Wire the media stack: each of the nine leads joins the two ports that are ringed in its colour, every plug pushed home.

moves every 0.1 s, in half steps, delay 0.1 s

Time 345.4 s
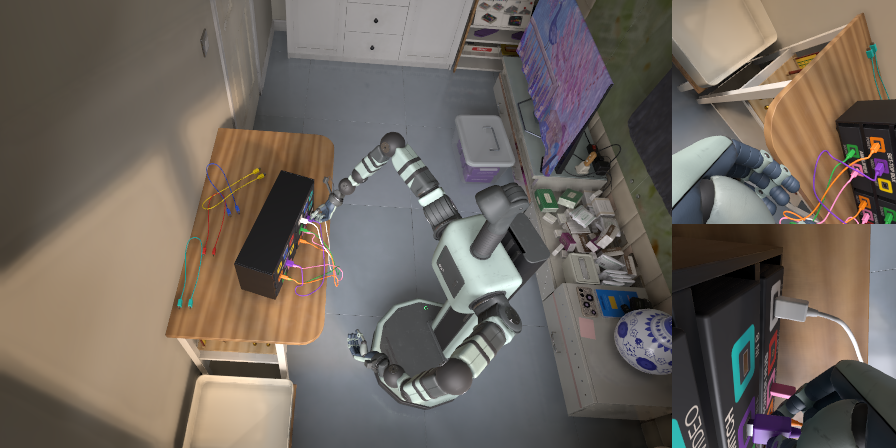C557 R495887509414508450514599491000t505534601i513551606m506538552r491536547e568797531 L536869380468493594549413510024t512479604i518442606m503443605r490442602e591791325

R489488506
R489488506
hold
hold
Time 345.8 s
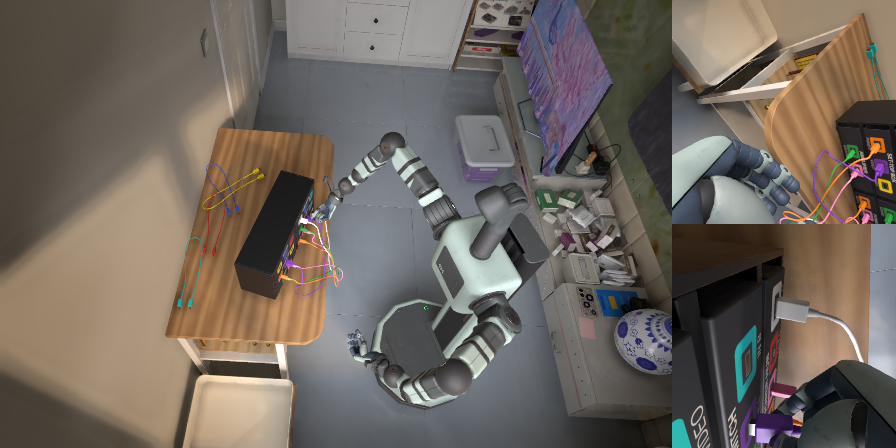C557 R494886510414508450514599491000t504536601i513552606m506538552r491536547e568797531 L536869379468493594549413510024t512479604i518442606m503443605r490442602e591790325

R490492503
R489494500
hold
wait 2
R494494498t512525486i507462478
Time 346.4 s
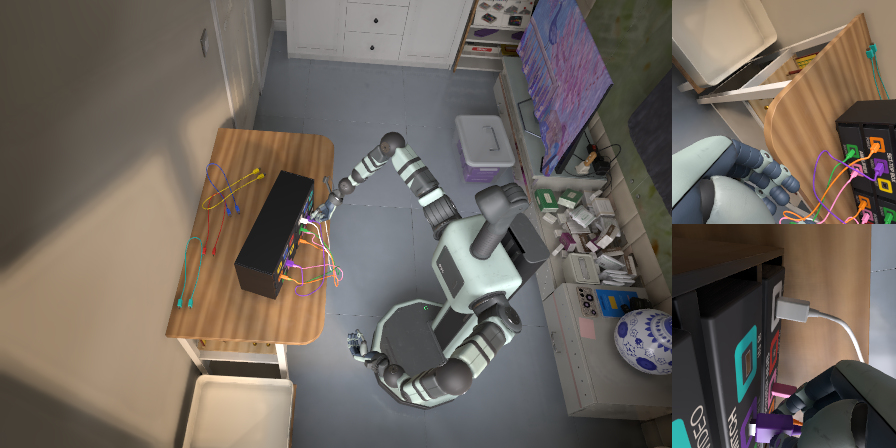C557 R494886509413508451514599491000t504536601i513552606m506538552r491536547e568797531 L536869380468493594549413510024t512479604i518442606m503443605r490442602e591790325

R500496494t511521490i506467483
R503498493t510518493i505470486
R505498493t509516494i504473488
Rt509516494i504475489
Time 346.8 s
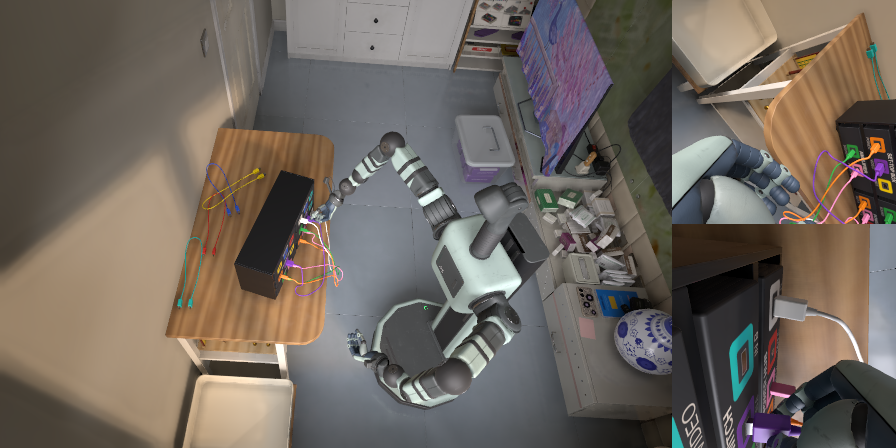C557 R495887509413507451513599492000t506534602i514551606m506538552r491536547e568797531 L536869380468493594548413510024t512479604i518442606m503443605r490442602e591790325

Rt508516494i503477490
Rt508515494i503479491
Rt507515495i503479492
R501496498500498500500t507518493i503476489m500500501
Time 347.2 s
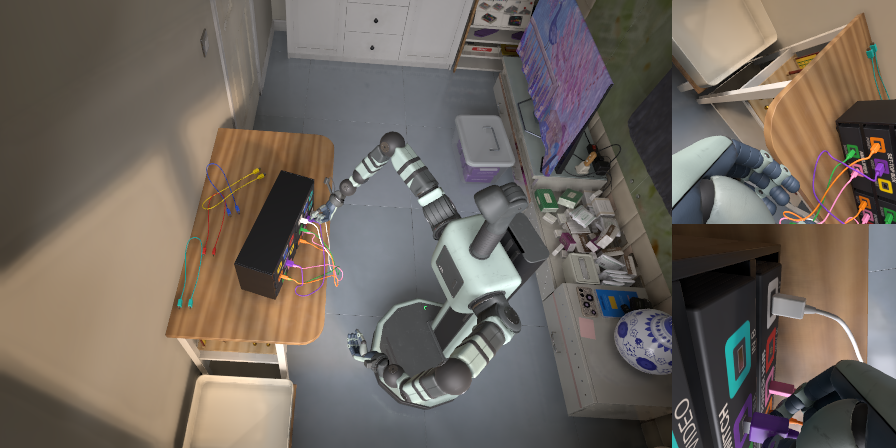C557 R495887508413507451513599492000t507532603i515550606m506538552r491536547e568797531 L536869380468493594549413510024t512479604i518442606m503443605r490442602e591790325

R497492501494496498500t509528486i506466481r500500501
R496488505490496494500t510534480i507462475
R493488506491496496500
R490490503r500500499
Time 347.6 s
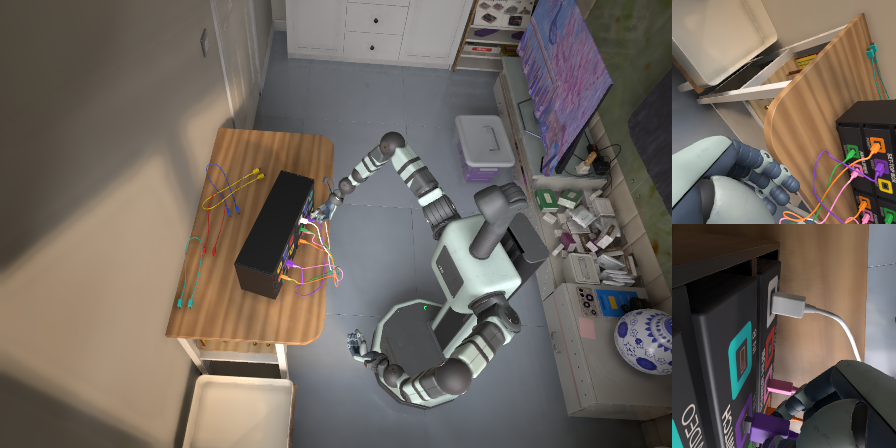C557 R495886509415508449516598488000t506533603i513550606m506538553r491536547e569797532 L536869380468493594548413510024t512479604i518442606m503443605r490442602e591790325

R487490501
R484488502
R482486501t512530483m500500499
R481486503
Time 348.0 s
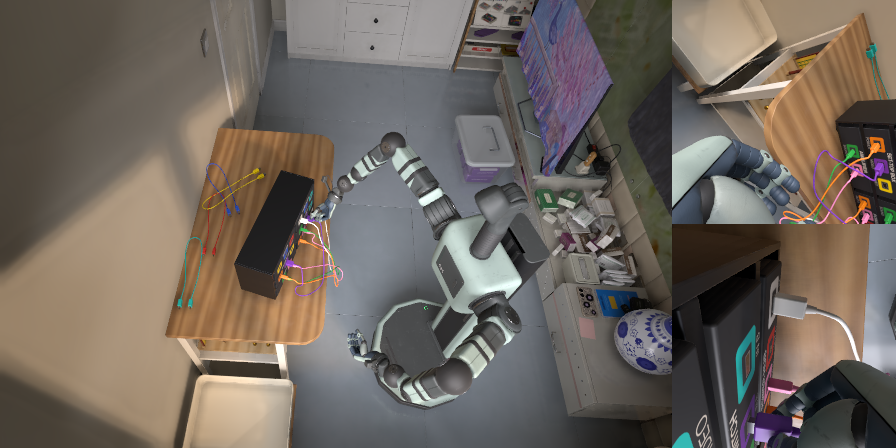C557 R495886509415508447518597486000t505536601i513552607m506538553r491536547e569798532 L536869380468493594549413510024t512479604i518442606m503443605r490442602e591790325

R480486503t513526485i509459474
R478488500
R478488500t514526484
hold
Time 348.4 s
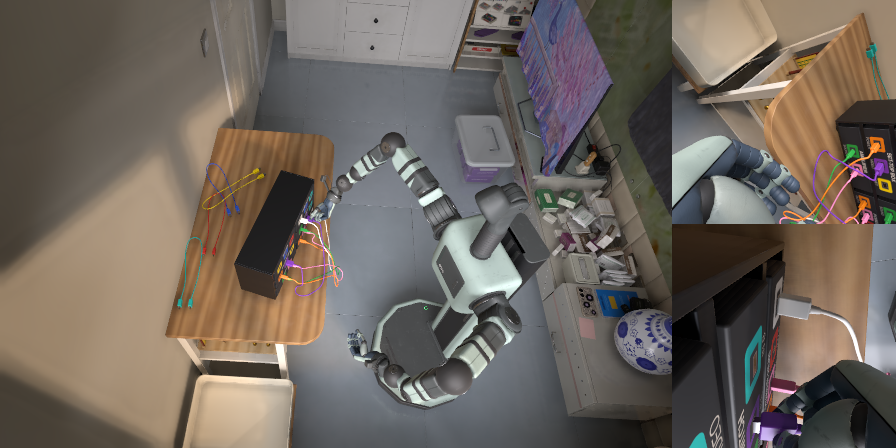C557 R494886510415508447518597486000t503539600i513554607m506538552r491536547e569798532 L536869380468493594549413510024t512479604i518442606m503443605r490442602e591790325

R482486501
R483486504
R485484505
R485484505
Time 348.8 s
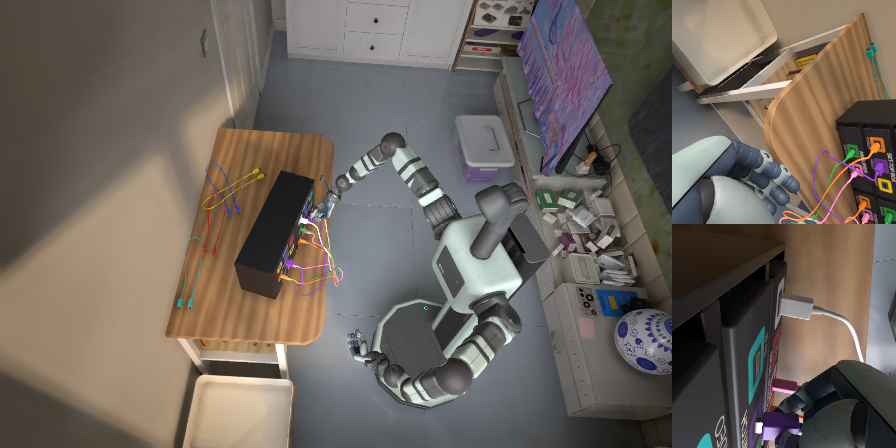C557 R493886510416508447518597486000t502540599i513555607m506538552r491536547e569798532 L536869380468493594549413510024t512479604i518442606m503443605r490442602e591791325

hold
hold
R484488502
R483488500
hold
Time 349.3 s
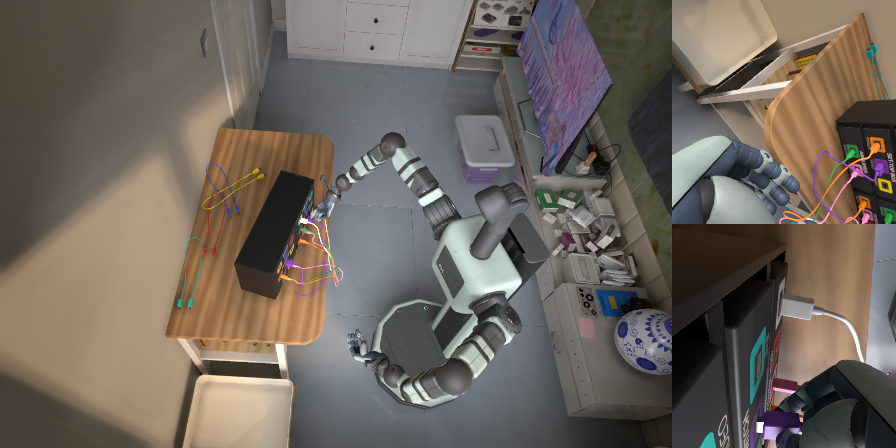C557 R493885510415508447518597486000t502541599i513555607m506538552r491536547e569798532 L536869380468493594549413510024t512479604i518442606m503443605r490442602e591790325

hold
R490492498t514518491i508461480
R495496496t513515494i506465484
R497498497t513512496i506468487
R497496497t512511496i505472489
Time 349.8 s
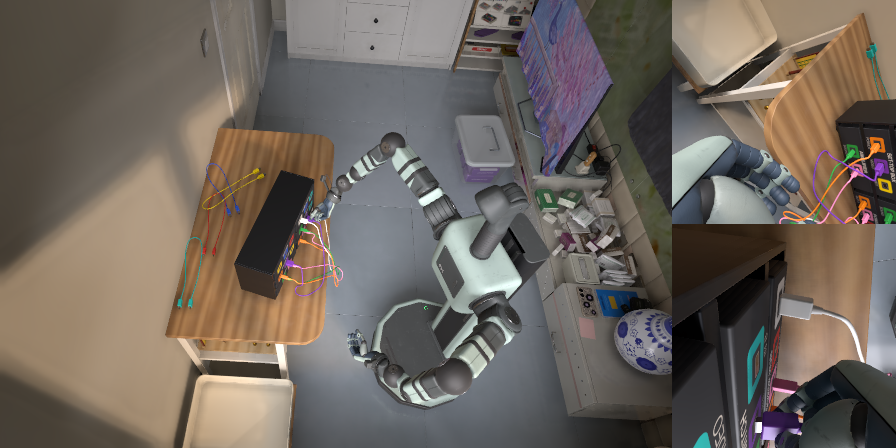C557 R494886510415508447517597486000t502539600i513554607m506538552r491536547e569798532 L536869380468493594549413510024t512479604i518442606m503443605r490442602e591791325

Rt512511496i504475490
R494494498t511512496i504477491
Rt511511496i504479492
Rt510511497
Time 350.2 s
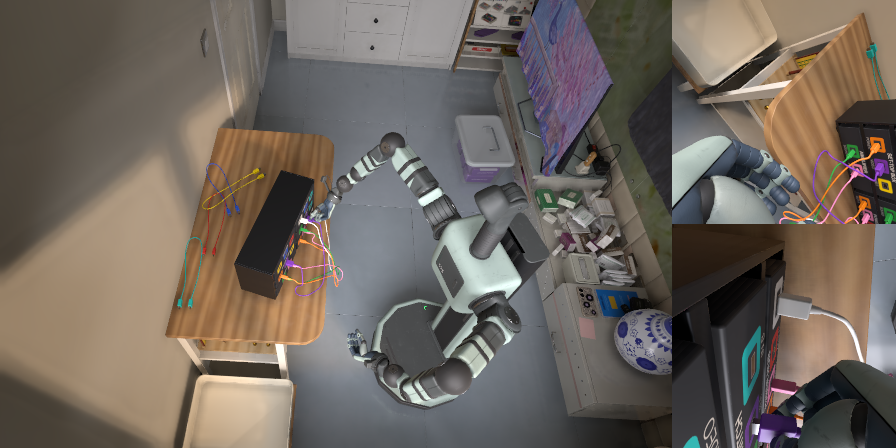C557 R494886509415507447517598486000t503536601i513553607m506538552r491536547e569799532 L536869380468493594549413510024t512479604i518442606m503443605r490442602e591791325

Rt507508498i501485495
R496496500t501502499i497494498
Rt498499500i498500500
R498496499i499501500
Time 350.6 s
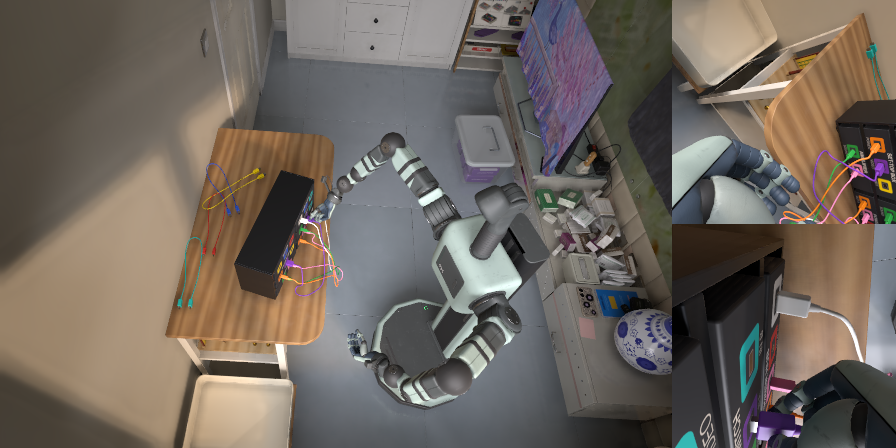C557 R494886509415507447516598486000t504535602i515553607m506538552r491536547e569799532 L536869380468493594549413510024t512479604i518442606m503443605r490442602e591790325

R501496498t500499500i500501500
R514500493
R526504489t501497500i499502499
R533506487t503492501i498505499m500499503r500499502
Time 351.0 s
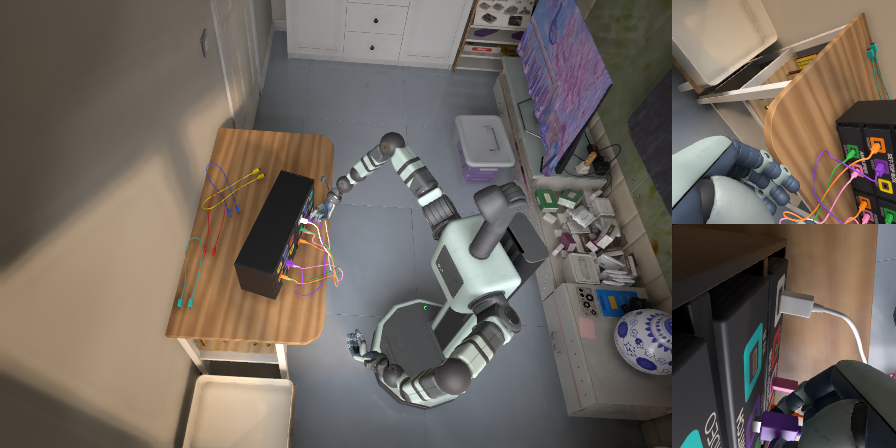C557 R494886509415506448516598486000t503533602i514555607m506538552r491536547e569798532 L536869380468493594548413510024t512479604i518442606m503443605r490442602e591790325

R530506489t507488502i499504499m500499506r500499504
R520504493t507490502i499502499m500498506
Rt506495501i500499499m500499506r501499505
Rm500500505r501499505
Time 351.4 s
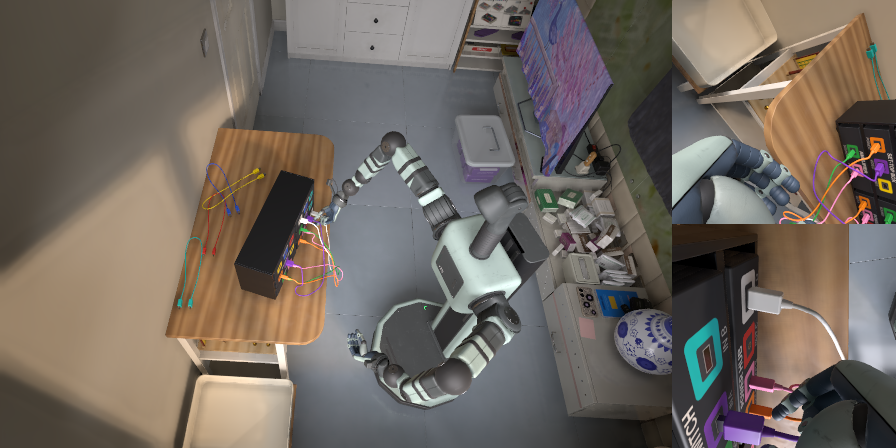C557 R500888507415506448516598486011t509523604i513558606m506536557r491535550e569798533 L536869380468493594549413510024t512479604i518442606m503443605r490442602e591790325

Rt502500501i500499500
Rr500500503
hold
R503498499504500501500t501501500i500499500
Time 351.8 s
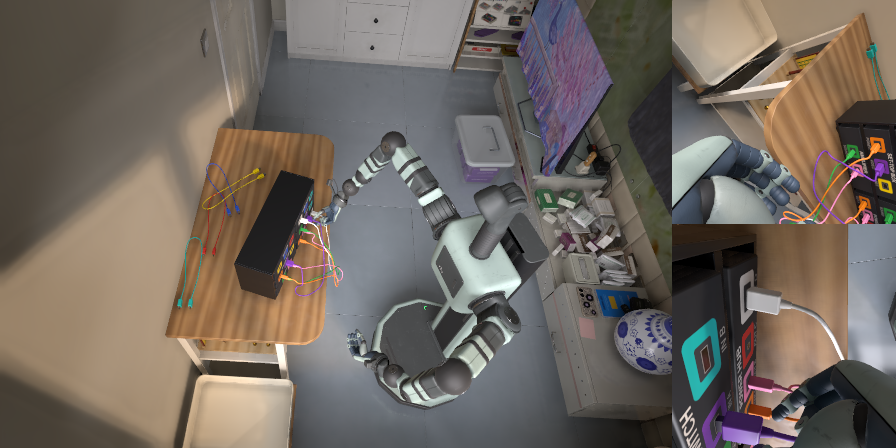C557 R500888507415506448516598486012t512522605i513557605m506536562r492534555e569798533 L536869380468493594549413510024t512479604i518442606m503443605r490442602e591790325

R503496499518498509500t501505500i500495500
R501494498531498519500t501506500
R501496498531498519500t500505500i500495500
R503496499523498513500t500505500i501494500
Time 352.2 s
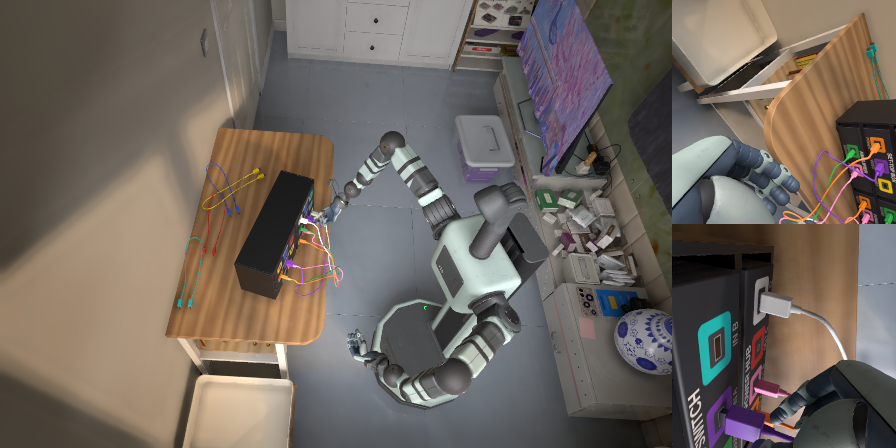C557 R500887507415507448507600502006t513526605i513553606m506536562r492534555e568796531 L536869380468493594548413510024t512479604i518442606m503443605r490442602e591790325

R503496499512498507500t500505500i501495500
R503498499503500503500t500505500i501494500
R503498499t500505500i500494500
Rt500500499i500494500
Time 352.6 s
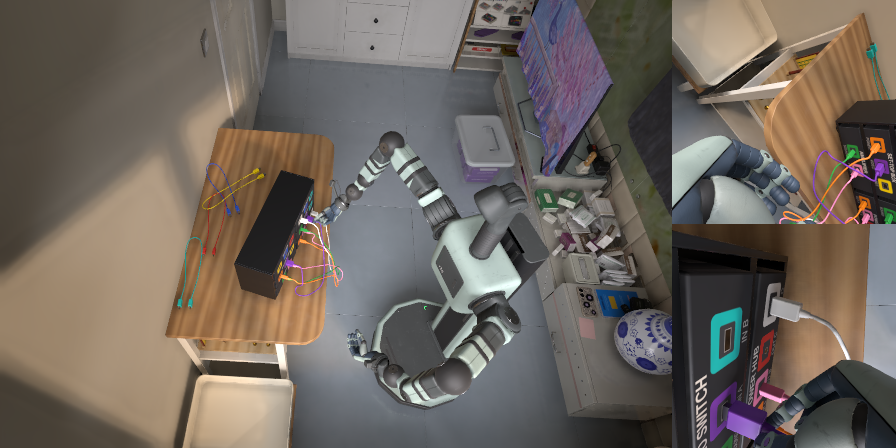C557 R500887507415507448502600509000t513531605i514548606m506536562r492534555e567795530 L536869380468493594548413510024t512479604i518442606m503443605r490442602e591790325

Rt500504498i500495498
Rt501509497i501492496m500500498r500500497
Rt501512497i502491496m500500497
hold
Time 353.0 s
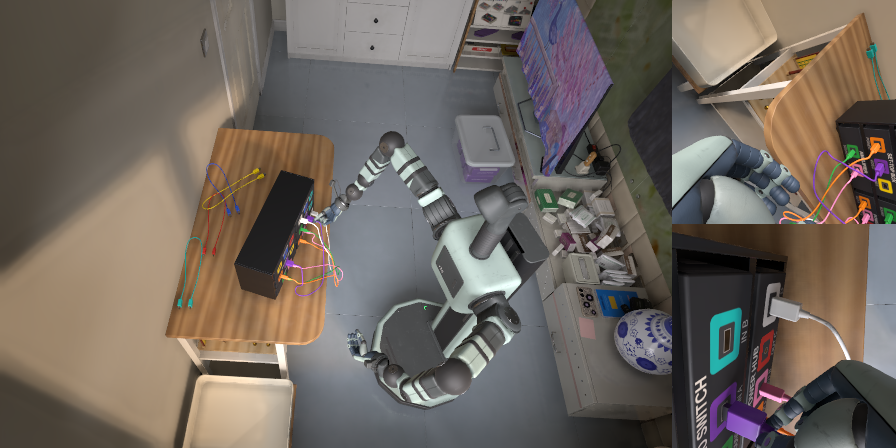C557 R500887507415507448502600509000t512532604i514546605m506536561r492534554e568795530 L536869380468493594548413510024t512479604i518442606m503443605r490442602e591790325

Rm500500497r500500498
Rm500500497r500500498
R500496500t501510497i501489497r500500498
R497492501498500499500i501489496m500500497r500500498
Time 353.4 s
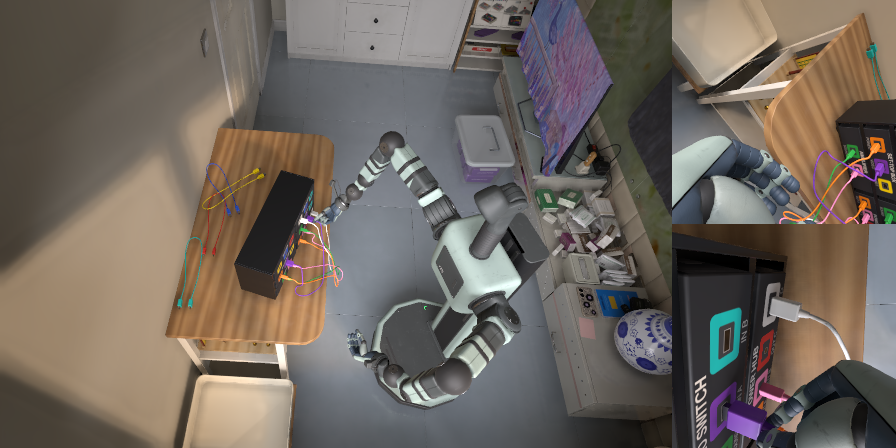C557 R500887507415507448502600509000t512533605i514547606m506536557r492534551e568795530 L536869380468493594549413510024t512479604i518442606m503443605r490442602e591790325

R495488502497500497500r500500498
R490490503t502512496i502486495m500500497r500500498
R488492502t502513495i503485494r500501498
R484492502t503514495i503484494m500501498
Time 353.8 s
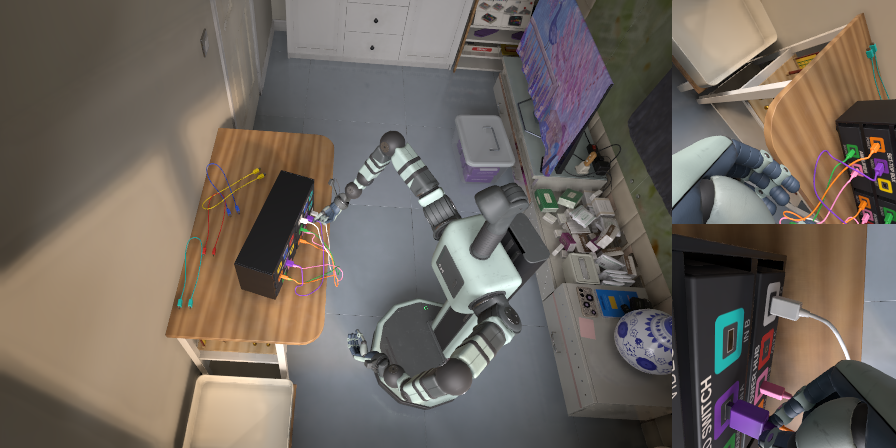C557 R499886507415508448505600507000t511534604i513547606m506536554r492534549e567794530 L536869380468493594549413510024t512479604i518442606m503443605r490442602e591790325

R481492503i503483493r500501499
R478490506r500501499
R477488508t503513495
R475488507
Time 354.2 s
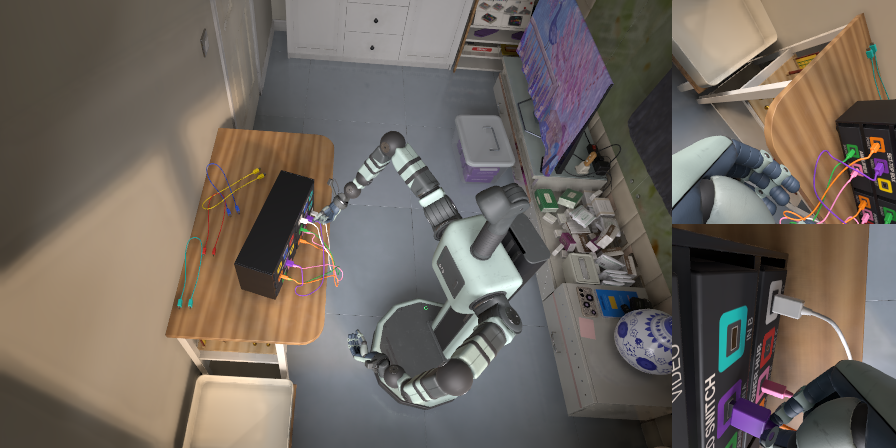C557 R499886507416509447506600507000t511536604i513548606m506537553r492536548e567794529 L537869379468493594549413510024t512479604i518442606m503443605r490442602e591791325

R473490508
hold
hold
R479490504
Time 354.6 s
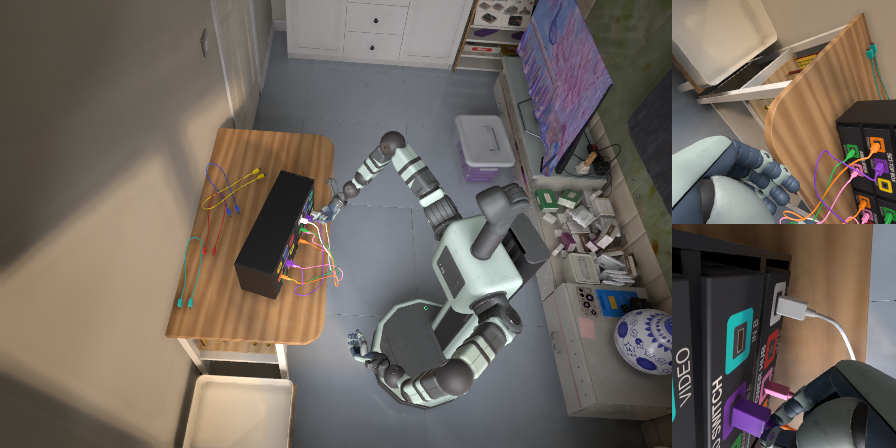C557 R498886507416509447506600507000t511536604i513547606m506537553r492536547e567794529 L536869379468493594549413510024t512479604i518442606m503443605r490442602e591791325

hold
R480490503
R486494503
R491498501
R497500501
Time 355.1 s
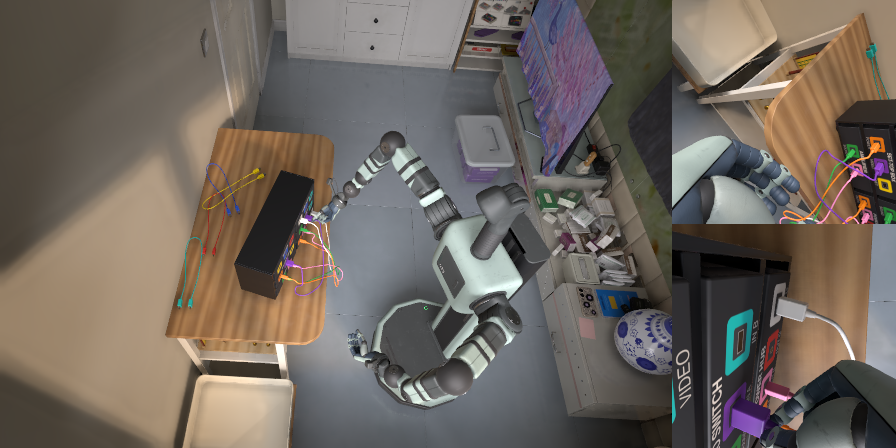C557 R498886507415509447506600507000t511536604i513547606m506537553r492536547e567794529 L536869379468493594549413510024t512479604i518442606m503443605r490442602e591791325

R500500500
R503500499
R504500500
hold
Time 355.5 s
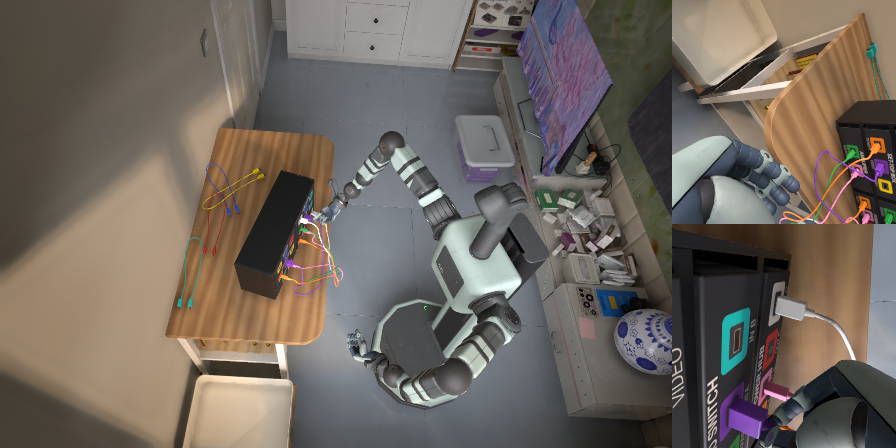C557 R498886507415507448504600508000t512535604i514545605m506537553r492536547e567794530 L536869380468493594548413510024t512479604i518442606m503443605r490442602e591790325

hold
Rt502512495i502488495
Rt501502498i500498498m500499504r500499503
R504498501t500491500i498509500m499501506r500498506
Rt500488500i498512500m499499509r500499505
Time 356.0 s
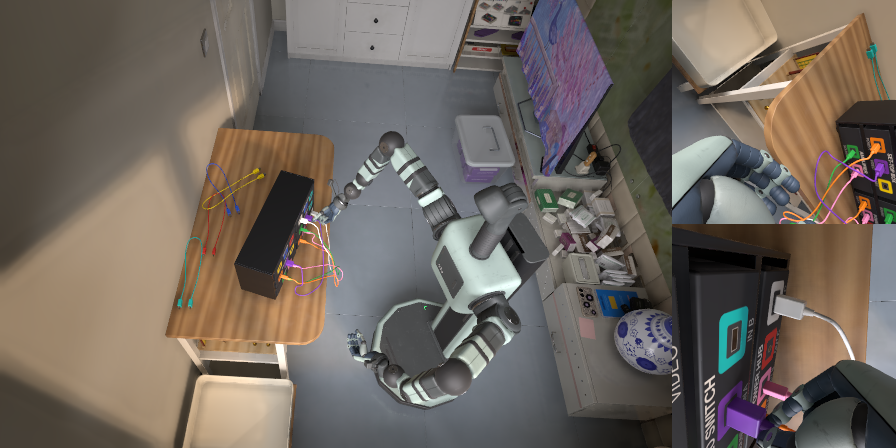C557 R498886507415507448504600508000t513533604i515545605m506537555r492535549e567795530 L536869380468493594549413510024t512479604i518442606m503443605r490442602e591790325

Rt500487500i497513500r500499505
Rt500492500i499508500m500499503r500500504
Rt500497500i499503500m500500501
Rr500500501
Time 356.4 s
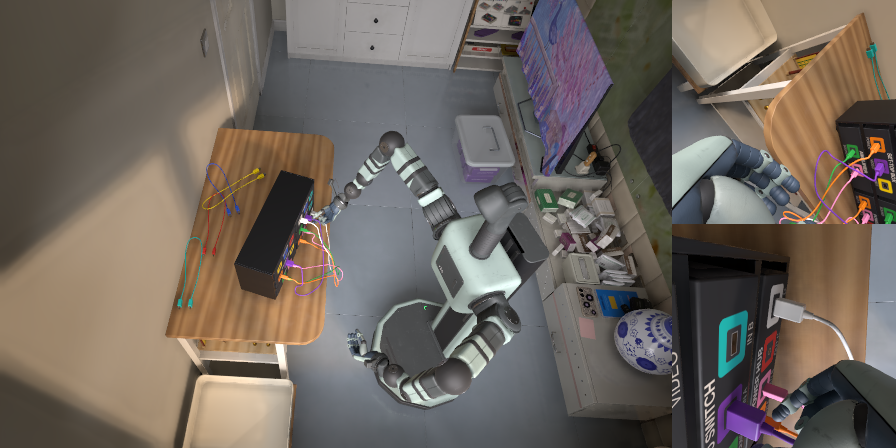C557 R499887507415507448504600508013t513521604i513558605m505536562r492534555e567794530 L536869380468493594549413510024t512479604i518442606m503443605r490442602e591790325

Ri500499500
R506498500
R514494503
R526490506
R539482509
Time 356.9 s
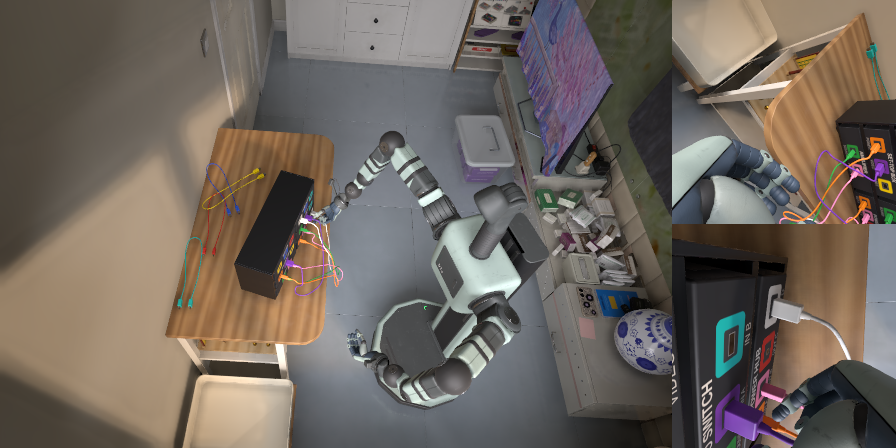C557 R500886508415507448504600508013t513521604i513557605m505536562r492534555e568793530 L536869380468493594548413510024t512479604i518442606m503443605r490442602e591790325

R555474514500498500500
R562464512503492499500
R561454509508482497500e500446468
R553442502513472494500e484438444
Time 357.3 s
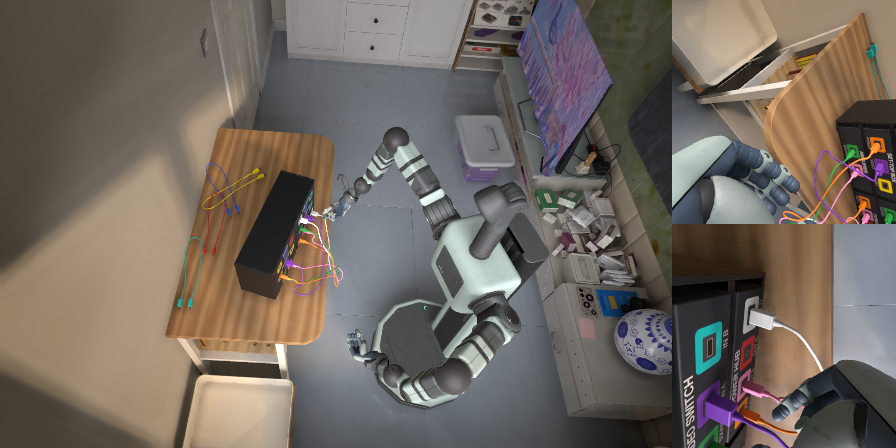C557 R510881510417508446504600509013t513521604i513557605m505536562r492534555e570787528 L536869380468493594549413510024t512479604i518442606m503443605r490442602e591790325

R543434489517462494500e483432430
R533430477521456496500
R526432463524452499500
R517436447523452501500
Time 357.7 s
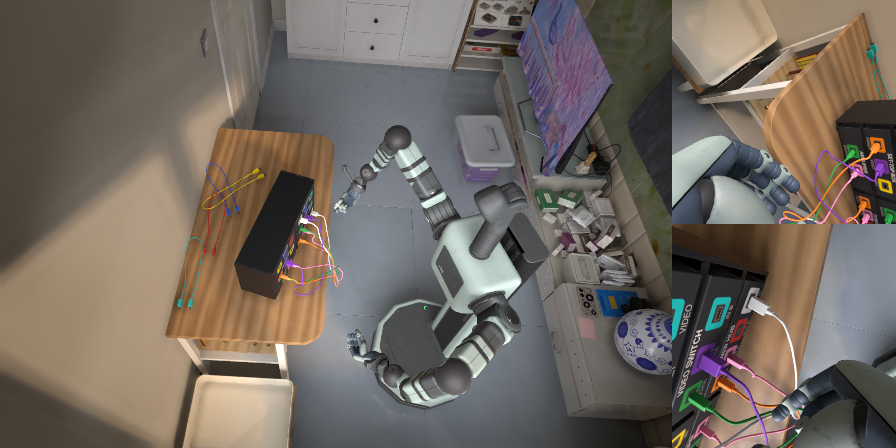C557 R520868508434520427504597523013t513521604i513557605m505536562r492534555e568773515 L536869380468493594548413510024t512479604i518442606m503443605r490442602e591791325

R509442430523450503500
R500450416521450506500
R494456403520450510500
R490460392516452513500
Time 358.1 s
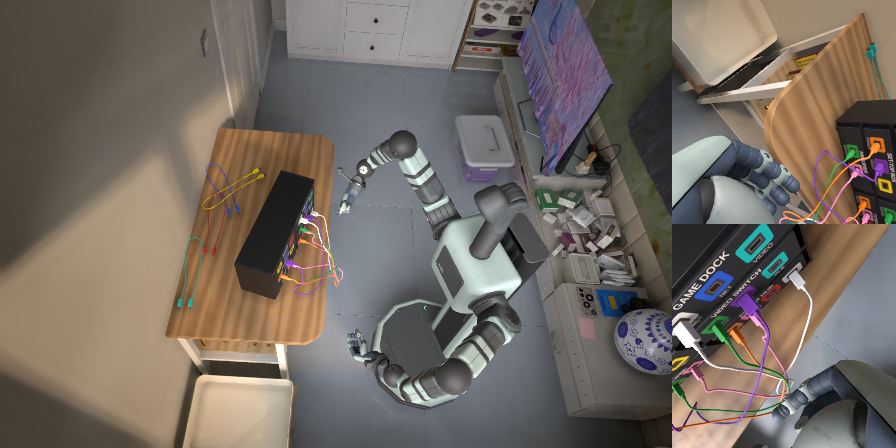C557 R523856493464533413490592539013t513521604i513557605m505536562r492534555e568761496 L536869380468493594549413510024t512479604i518442606m503443605r490442602e591790325

R486464386514454514500
R484470390511458515500e501490418
R486476402509464515500e501496429
R487482426506472511500e501500449
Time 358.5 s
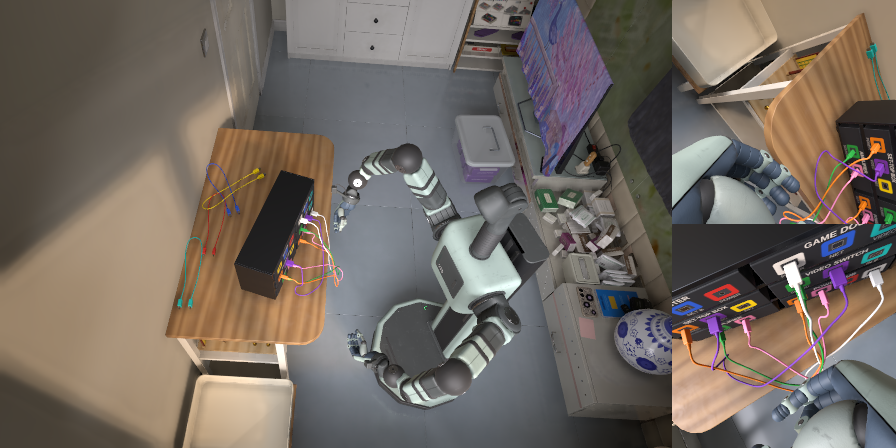C557 R521849469491541409466584542013t513521604i513557605m505536562r492534555e570756477 L536869380468493594549413510024t512479604i518442606m503443605r490442602e591790325

R492486449503482508500
R498492473500490504500
R499496491
R500498500
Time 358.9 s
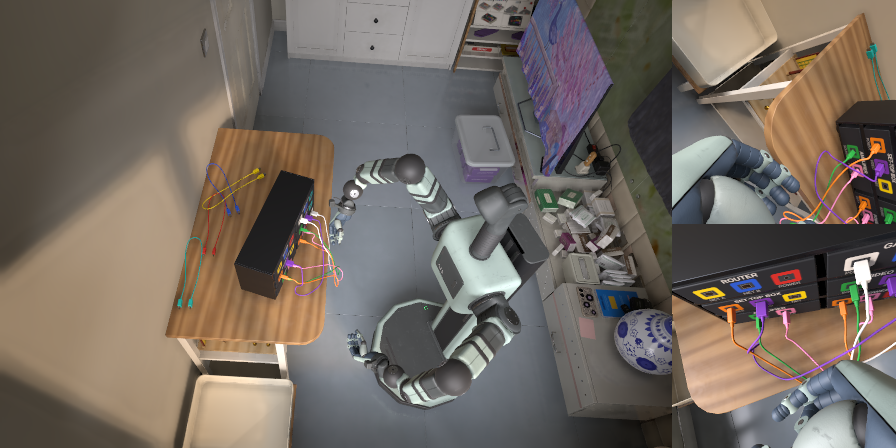C557 R519846456502544410455581539013t513521604i513557605m505536562r492534555e571756468 L536869379468493594549413510024t512479604i518442606m503443605r490442602e591790325

hold
hold
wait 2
R503500503
hold
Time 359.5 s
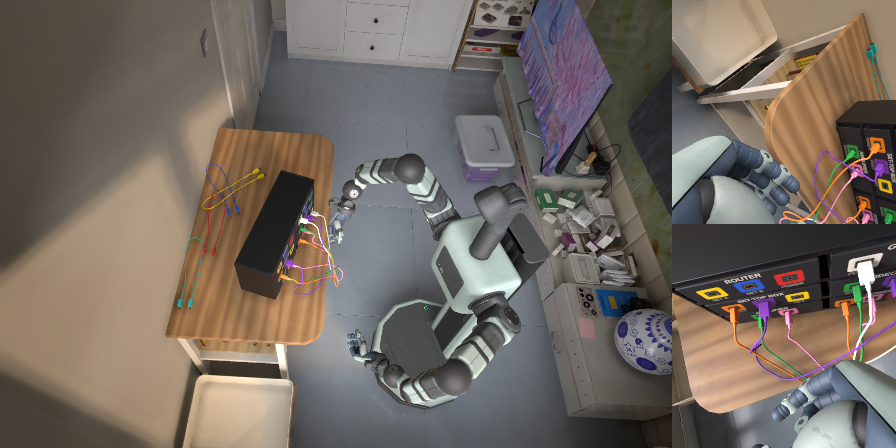C557 R519846456503544410455581538013t513521604i513557605m505536562r492534555e571756468 L536869379468493594549413510024t512479604i518442606m503443605r490442602e591790325

hold
hold
B501498501
B504492503
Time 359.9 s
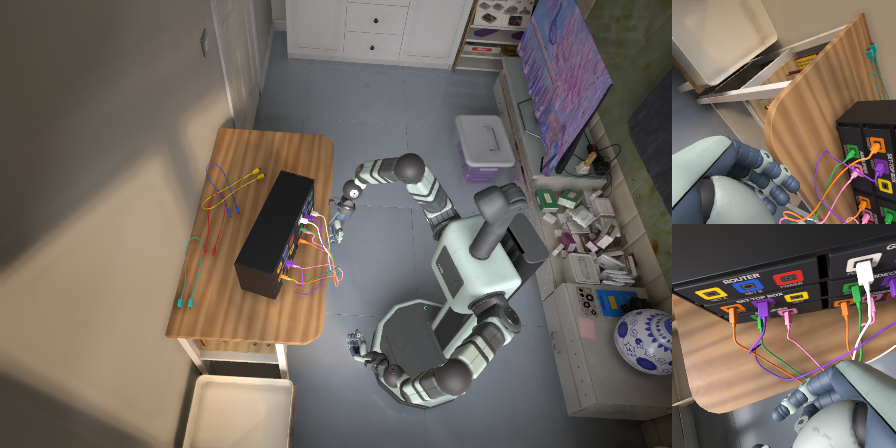C557 R519846457502544410455581538013t513521604i513557605m505536562r492534555e570756469 L536869379468493594549413510024t512479604i518442606m503443605r490442602e591790325

B509483507
B514474510
B518466513
B522459516
